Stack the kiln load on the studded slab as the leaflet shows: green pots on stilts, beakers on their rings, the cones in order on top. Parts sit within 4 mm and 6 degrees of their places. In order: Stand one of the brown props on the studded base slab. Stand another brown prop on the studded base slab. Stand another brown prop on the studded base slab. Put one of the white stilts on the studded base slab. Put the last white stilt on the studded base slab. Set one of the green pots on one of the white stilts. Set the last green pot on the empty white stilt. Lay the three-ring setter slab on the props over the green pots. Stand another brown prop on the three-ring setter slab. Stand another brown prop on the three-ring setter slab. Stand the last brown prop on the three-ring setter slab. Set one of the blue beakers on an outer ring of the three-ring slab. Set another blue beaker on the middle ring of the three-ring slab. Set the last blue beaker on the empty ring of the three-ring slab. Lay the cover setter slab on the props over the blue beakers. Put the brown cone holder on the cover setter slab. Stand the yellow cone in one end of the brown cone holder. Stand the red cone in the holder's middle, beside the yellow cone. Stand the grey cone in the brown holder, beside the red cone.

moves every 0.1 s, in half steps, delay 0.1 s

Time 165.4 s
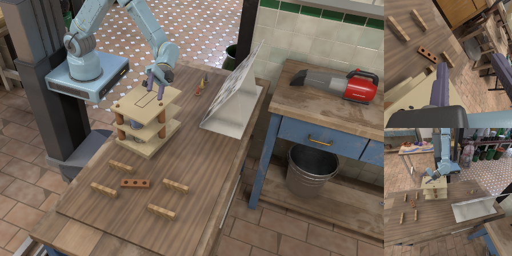C543 R480690487499539408446422467052e428620570

R514506448519470480500
R517506455519470482500
R513508460518470484500
R514508464520468486500
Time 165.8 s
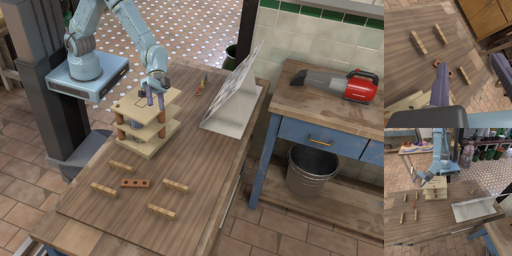C543 R483692476524550416446435446052e421620562

R511506470521468488500
R508508475521470488500
R507508479521468490500
R504508484520468492500
